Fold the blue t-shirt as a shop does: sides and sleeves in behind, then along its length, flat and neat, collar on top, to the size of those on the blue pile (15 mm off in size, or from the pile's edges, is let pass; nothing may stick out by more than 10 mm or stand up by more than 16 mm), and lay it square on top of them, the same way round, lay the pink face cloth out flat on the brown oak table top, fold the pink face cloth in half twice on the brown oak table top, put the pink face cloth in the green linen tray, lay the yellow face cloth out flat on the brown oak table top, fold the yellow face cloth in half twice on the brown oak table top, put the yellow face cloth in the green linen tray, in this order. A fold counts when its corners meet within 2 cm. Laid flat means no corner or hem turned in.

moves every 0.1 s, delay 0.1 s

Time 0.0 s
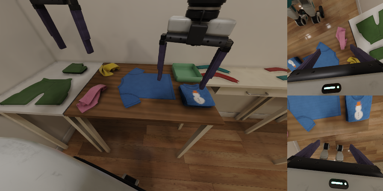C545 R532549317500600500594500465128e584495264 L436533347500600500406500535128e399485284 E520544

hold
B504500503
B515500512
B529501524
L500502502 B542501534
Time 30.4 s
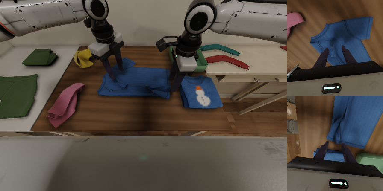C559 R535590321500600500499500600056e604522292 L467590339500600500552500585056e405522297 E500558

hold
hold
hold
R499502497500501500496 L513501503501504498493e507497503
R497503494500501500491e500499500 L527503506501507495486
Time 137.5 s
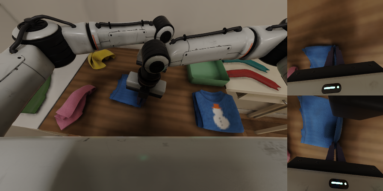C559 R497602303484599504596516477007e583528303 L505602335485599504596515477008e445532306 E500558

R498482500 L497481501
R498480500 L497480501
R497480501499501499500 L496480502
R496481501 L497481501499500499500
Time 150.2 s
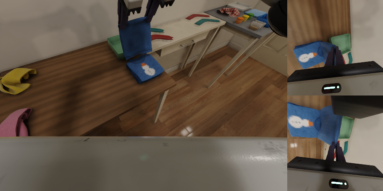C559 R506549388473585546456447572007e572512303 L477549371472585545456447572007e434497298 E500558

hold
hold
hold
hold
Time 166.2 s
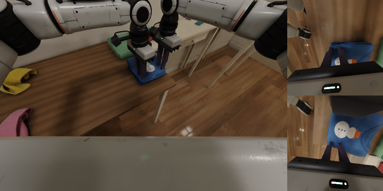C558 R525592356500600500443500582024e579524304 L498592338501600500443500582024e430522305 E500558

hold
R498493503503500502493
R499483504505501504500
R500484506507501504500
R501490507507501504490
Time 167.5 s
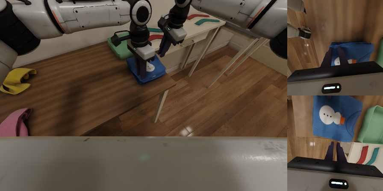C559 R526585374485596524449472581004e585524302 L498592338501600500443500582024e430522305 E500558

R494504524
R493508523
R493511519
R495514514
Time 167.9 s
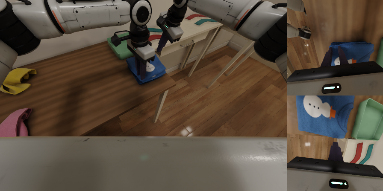C559 R523586385482594529451466580000e578526304 L498592338501600500443500582024e430522305 E500558

R497518508
R498519502
R497513499
R495504498
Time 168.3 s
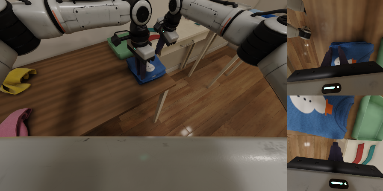C559 R522594388482594529451466580000e573531305 L498592338501600500443500582024e430522305 E500558

R494501497
R495501497
R495501497
R495500497
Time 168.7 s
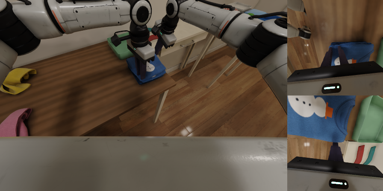C559 R519595387482594529451466580000e573531305 L498592338501600500443500582024e430522305 E500558

R494500497
R495501498
R496501498
hold
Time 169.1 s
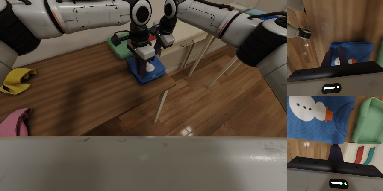C559 R518594386482594530451466580000e573531305 L498592338501600500443500582024e430522305 E500558

hold
R499501500
R500500501500500500516 L499502501
R504495502499500500500e497494500 L499494500e499501500
R508489504497500499531 L499486500500500501510e501492499
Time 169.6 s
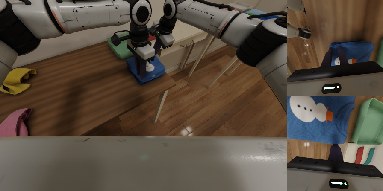C559 R518593386482594529451466580001e573529305 L498591338500600500443500582024e430522305 E500558

R508482502497500498500 L498482501
R505479497497500498524 L497482502501500501525
R505478495497500498500 L493484505501501501500
R505479494498500498516 L489485507501502501540
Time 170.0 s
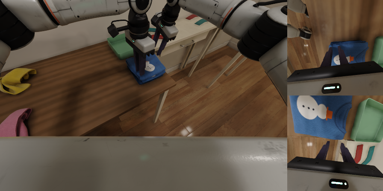C559 R520586386485596525450471582047e570526305 L497585338499600501443499582032e430519304 E500558

R503480492498500498500 L486486509501501501500
R502482491497500498515 L485487510502501502516
R501483489497500499500 L486486510
R500484486497500499516 L487485509501501501515
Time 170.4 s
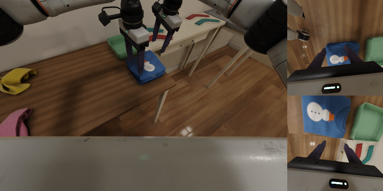C559 R522577381487597521449476583078e571520304 L490578343497600503445496584079e427515303 E500558

R499484484497500498500 L489484508502502501500
R498484482497500498516 L490484507502502502516
R497485480497500498500 L491483507502501502500
R497487481497500498500 L494483507e501488497
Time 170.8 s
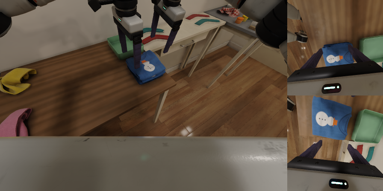C559 R521570373490598517449481584110e573516303 L485570346495600506447492585110e426512302 E500558

R498493488 L496490504501501501500
hold
hold
hold
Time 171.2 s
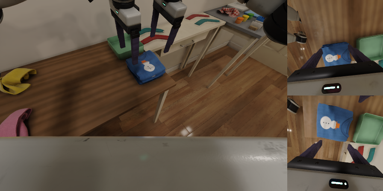C559 R521568370491598515448482584110e574515303 L484568347495600507448491585110e426509301 E500558

hold
L500500500
R504499501 L501504503499500500488
R510496502 L503510509498500499500
R516494503e509495497 L505515512498500498476
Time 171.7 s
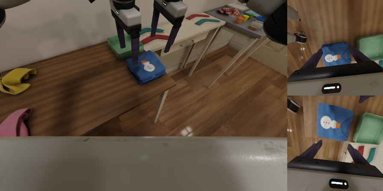C559 R522567371491598515448483584110e575515303 L485570349495600506448493585110e427511302 E500558

R517494503e509495497 L506517512498500498500
R517495503e508497498 L505518511498500498468
R517495503499501500500 L504518509
R517494503 L503518507499500499488
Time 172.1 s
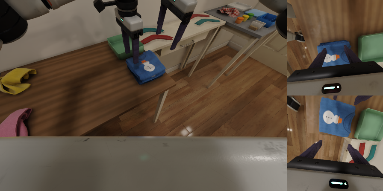C559 R530565372491599515449483584110e578513302 L487577354498600502448497585075e431516304 E500558

R516494503500500500500 L504517505498500498500
R517494503 L503518504498500498500
R517495503 L502519502
R516495503 L501520501
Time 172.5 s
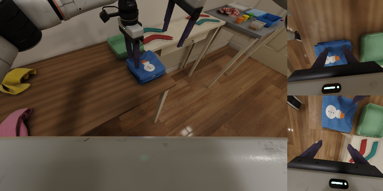C559 R537562373491599515449483584110e581513301 L488584356500600500448500585063e433520305 E500558

R516495503 L501520501
R513496502 L501515500500500500497
R506498501 L501507500
L500502500500500500496
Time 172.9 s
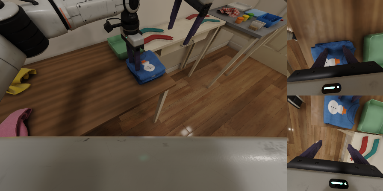C559 R543560374491599515449483584110e583512300 L488592356500600500448500585063e433524305 E500558

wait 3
R500500500
hold
hold
L500502500
L500503500
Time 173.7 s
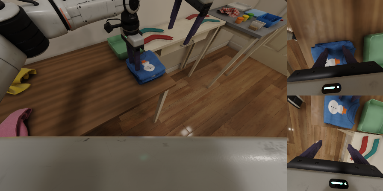C559 R543560374491599515449483584110e583512300 L488592356500600500448500585059e433524305 E500558

L500504500
L500505500
L500505500
L500505500
hold
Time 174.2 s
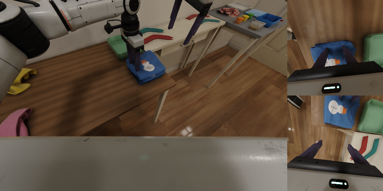C559 R543560374491599515449483584110e583512300 L488592356500600500448500585059e433525306 E500558

L500506500
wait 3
L500495500
L500485500500500500497
L501483500
L501485499500500500496
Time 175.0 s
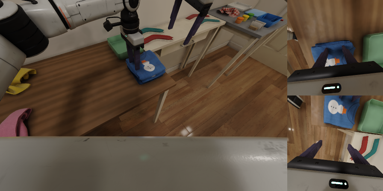C559 R543560374491599515449483584110e583512300 L489589356500600500448500585059e433523305 E500558

L506490499
L512494499
L518497497
L522498496
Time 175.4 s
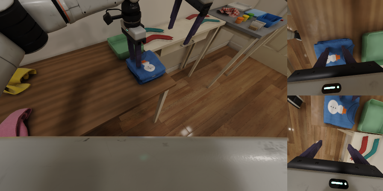C559 R543560374491599515449483584110e583512300 L491585355500600500448500585055e436521305 E500558

L523498495
L523499495
L522502494e516498499
L519506493
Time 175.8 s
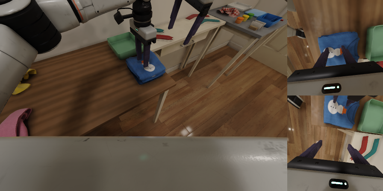C559 R543560374491599515449483584110e583512300 L502584353500600500448500585055e446521305 E500558

L512510495
L507514497
L503518499
L501519500
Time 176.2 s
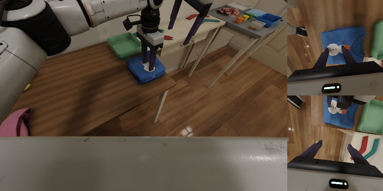C559 R543560374491599515449483584110e583512300 L507589351500600500448500585055e448524305 E500558

L499512500500500500497
L500504500
hold
hold
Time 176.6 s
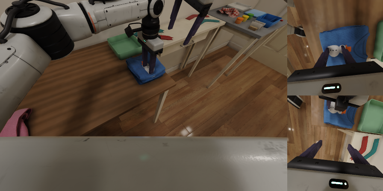C559 R543560374491599515449483584110e583512300 L507593351499600501448499585052e448525306 E500558

L500503499
hold
hold
hold
L500504499
L500505499
hold
hold
hold
L500505499
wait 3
R495503500 L500495499498500499500
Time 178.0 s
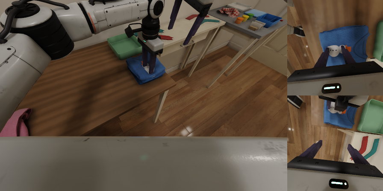C559 R543560374491599515449483584110e583512300 L507593351499600501448499585052e448525306 E500558

R489504499 L500484499498500499507
R486504498 L499479499
R486504497 L497479499500500500517
R487505497 L492481498
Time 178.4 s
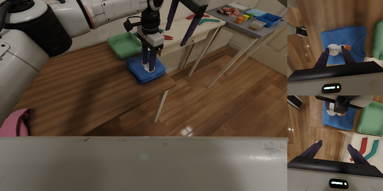C559 R539562374491599515449483584110e582513301 L507587351500600500448500585052e448523305 E500558

R487505497 L486482497501500501528
R486504497 L481484496502500501500
R486504498 L479485495502500501510
R486504498e494498500 L479485495501500501500
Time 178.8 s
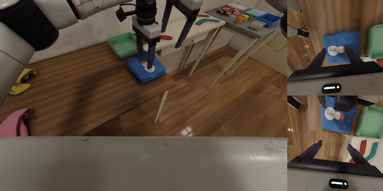C559 R533564372491599515449483584110e580514302 L502579350499600502448498585080e441519305 E500558

R486504497 L479486496501500501510e481489497
R487504497 L480486496501500501500
R487504497 L480487497501500501510
R487505498 L479488498501500502500
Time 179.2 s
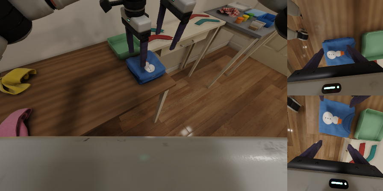C559 R527565371491599515449483584110e577513302 L492573348498600504448495585100e432515304 E500558

R487504498 L481490498501500502500
R492502499 L489494499
R498501500 L496498499
L500500500500500500500
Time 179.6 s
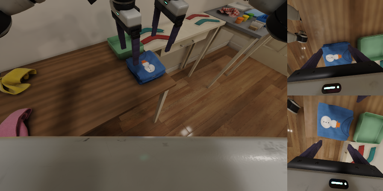C559 R522567370491599515449483584110e574514303 L485568347496600506448493585110e426513302 E500558

hold
B500500501
B500500505
B500500514
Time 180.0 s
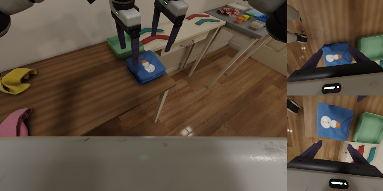C559 R522567370491599515449483584110e574514303 L485568347496600506448493585110e425513302 E500558

B500500524
R498500500 L498500500 B500500534
B500500543
B500500552
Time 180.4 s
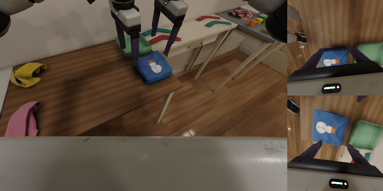C559 R521567370491599515449483584110e574514303 L484568347496600506448493585110e425513302 E500558

R499500500 B500500559
L499500499500499500500 B500500565
B500500570
B500500574
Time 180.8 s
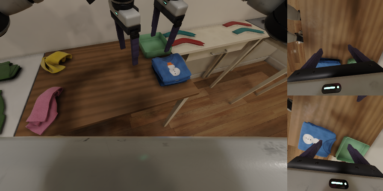C559 R521567370491599514449483584110e573514303 L484568347496600506448493585110e425513302 E500558

L500500500 B500500576
R499500500 B500500578
B500500578
B500500577
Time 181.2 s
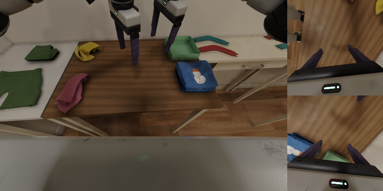C559 R521567370491599514449483584110e576514301 L484568347496600506448493585110e427513304 E500558

B500500574
B500500570
B500500565
R501500500 B500500560
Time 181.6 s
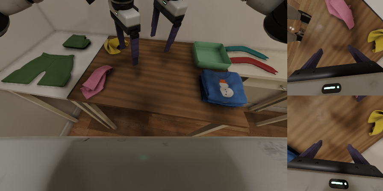C559 R521567370491599514449483584110e573514303 L484568347496600506448493585110e425513302 E500558

B500500553
L501500500 B500500544
R501500500 B500500535
B500500526
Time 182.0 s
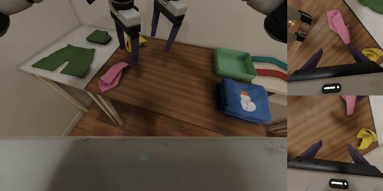C559 R521567370491599514449483584110e575514302 L485569347496600506448493585110e426513303 E500558

B500500516
R501500500 L501500500500501500500 B501500506
B510500501
R501500500 B525500499
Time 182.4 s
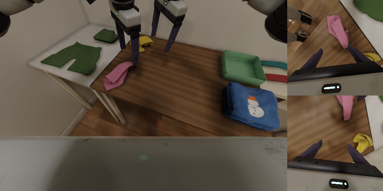C558 R522567371491598515449483584110e574514304 L485568347496600506448493585110e425513303 E500558

B539500500
L500502503 B546500500
B544500500
B533500500
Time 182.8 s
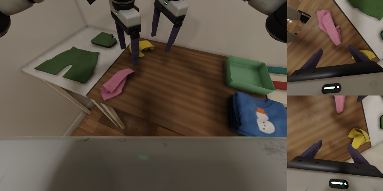C559 R522567370491599515449483584110e574514300 L485569347496600506448493585110e425513299 E500558

B517500500
hold
hold
hold
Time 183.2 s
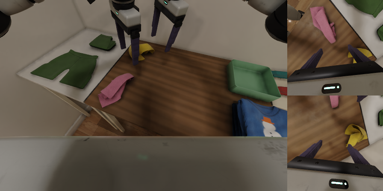C559 R522567370491599514449483584110e574514303 L485568347496600506448493585110e425513302 E500558

hold
hold
hold
R509499487500506500493 L493501488500500500489
R517497475500512500486 L485503476500500500478
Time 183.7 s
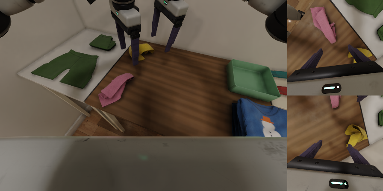C559 R522567370491599515449483584110e574514303 L485568347496600506448493585110e425513302 E500558

R520495470500513500500 L483504471
R520496470500513500490 L483505471499500500467
R521497471499514500500 L483506472
R521496470499514500493e527493486 L483506473499500500475
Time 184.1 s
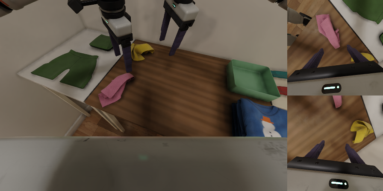C559 R530566359494598517466482592090e589513298 L478570335496600507448493585091e413514299 E500558

R520496470499513500500 L483507473
R520496470499513500494 L483508473499501500489e477502488
R521497470499514500500 L483509474e477502487
R521497470499514500493 L483509475498500500489
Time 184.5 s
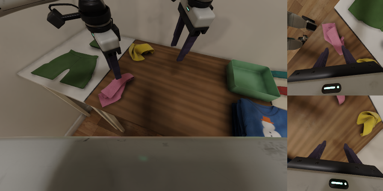C559 R539564345497598518485482597077e601511292 L470573323497600506449493586055e402515294 E500558

R520497470499513500500 L481509473
R520496471499513500493 L479510471499500500488
R520496471499514500500 L479512471
R520497470499514500494 L480513473499500500491
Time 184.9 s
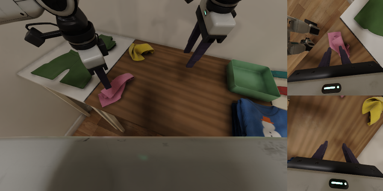C559 R549562331501598518509482598063e614511282 L461578310497600506449494586032e389519285 E500558

R520497470499513499500 L485515480
R520496471499513499493e516498481 L491519487
R520497471499513500500e516498479 L495525493
R519497473499512500500e515500480 L498528498
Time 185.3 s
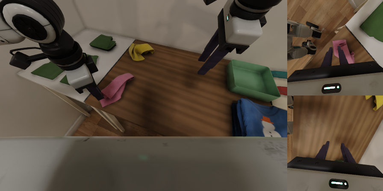C559 R558561318505598518529482594050e622510273 L455586302497600505449494586023e384524280 E500558

R512498483499508500500 L500519500
hold
hold
hold
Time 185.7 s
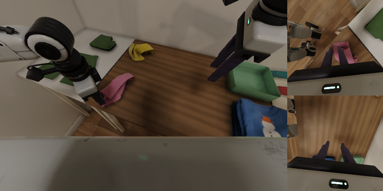C559 R562560312506598517538482591050e624511269 L455593301497600504449495586023e384526280 E500558

L501505501
L501510501
L501512500
L501512500
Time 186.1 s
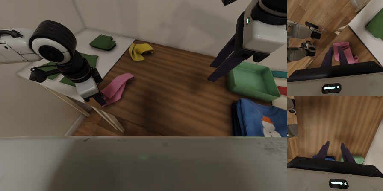C559 R562560312506598516538482591050e624511270 L455595302497600504449495586023e384527281 E500558

L500512500
L500512501e500501500
L500511500
R500500500 L500510500
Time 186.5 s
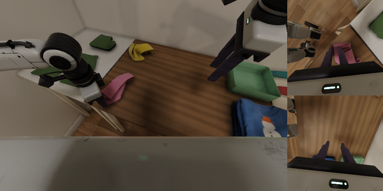C559 R562560312506598516538482591050e624511270 L455600302497600504449495586023e384528281 E500558

L500507500
hold
hold
hold
L500500500
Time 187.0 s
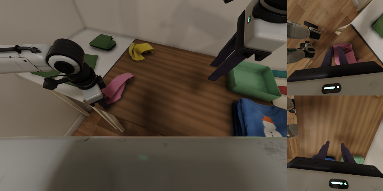C559 R562560312506598516538482591050e624510270 L455602302497600504449495586023e384529281 E500558

L500501500
L500502500
L500503500
L500503500
L500502500
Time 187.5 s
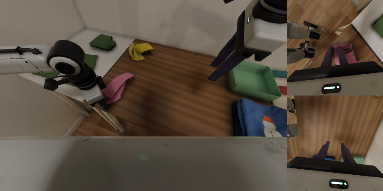C559 R562560312506598516538482591050e624510270 L455603302497600505449495586022e384529281 E500558

L500502500
L500503500
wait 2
L500502500500500500496
L499503501
L499503502499501500492
hold
L499503501499500500494
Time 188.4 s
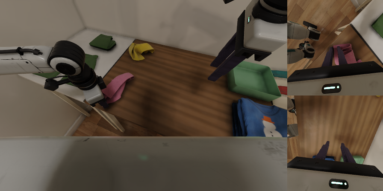C559 R562560312506598516538482591050e624510270 L455603303497600505449494586016e384530282 E500558

hold
L498503501500500500496
L498502502
L498503502500500500497
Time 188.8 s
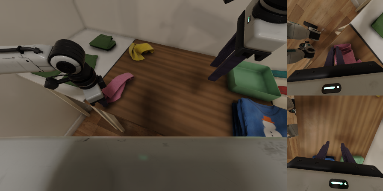C559 R562560312506598516538482591050e624510270 L455603303497600505449494586008e384530281 E500558

L498503502
L498503502
L498503502
hold
